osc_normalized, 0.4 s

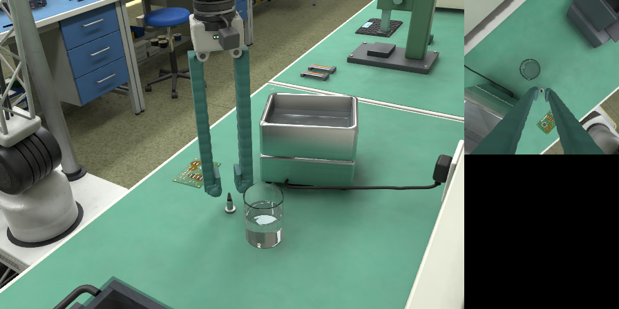R 662 65 76, 0 0 -100, -75 -67 0, 27. Camera 1051 -475 566, -48 69 -55, 84 54 -6

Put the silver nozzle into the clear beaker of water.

[0.008, 0.000, -0.127, -0.001, 0.003, 0.008, 1.00]
